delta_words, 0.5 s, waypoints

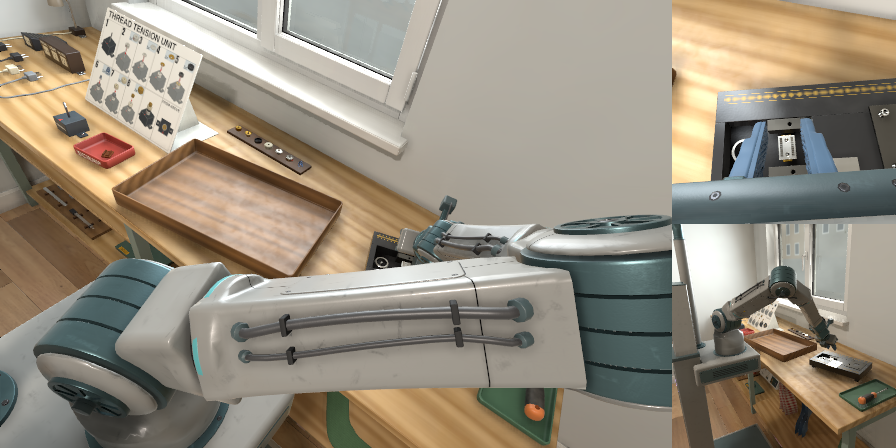R 287 545 520, 16 74 66, 97 -1 -23, 31. Base. Camera 662, 13 69 71, 98 -18 0

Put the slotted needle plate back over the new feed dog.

R up 10 tipaway 0 B500500500
